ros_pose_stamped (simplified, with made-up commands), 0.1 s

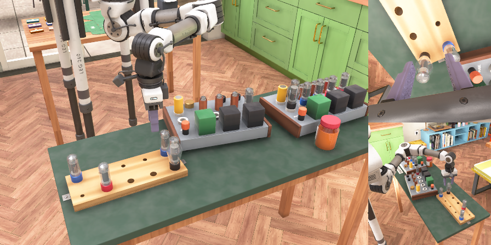R 719 -115 179, 0 0 -100, -95 33 0, 48. Base. Camera 1504 -473 729, -73 42 -54, 51 86 -1
pose: {position: {x: 0.7194, y: -0.1151, z: 0.1786}, orientation: {x: -0.580, y: 0.814, z: 0.000, w: 0.002}}
gripper: {position: 0.0481}
base: {forward: 0.0000, left: 0.0000, turn_left: 0.000}

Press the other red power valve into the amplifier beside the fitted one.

pose: {position: {x: 0.7257, y: -0.1695, z: 0.1693}, orientation: {x: -0.578, y: 0.816, z: 0.001, w: 0.002}}
base: {forward: -0.0001, left: 0.0000, turn_left: 0.000}
